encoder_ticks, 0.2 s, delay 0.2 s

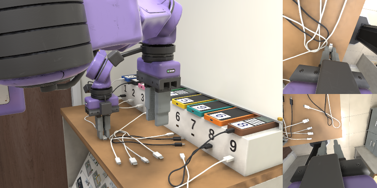R joints 154 84 32 132 -46 -111 81, 370 -317 172, 0 0 -100, 0 -100 0, 26. L joints 102 13 60 112 -69 -71 23, 360 -6 15, 1 0 -100, -100 3 -1, 11. Torso joints 775. Base. Camera 73 -811 387, 45 85 -27, 88 -47 0
3805,3003,2411,3549,1525,789,2965,26,3209,2201,2732,3320,1261,1237,2310,11,775,0,0,2048

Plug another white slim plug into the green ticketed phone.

3805,3000,2411,3548,1527,790,2965,26,3293,2236,2770,3337,1379,1189,2349,0,774,0,0,2048
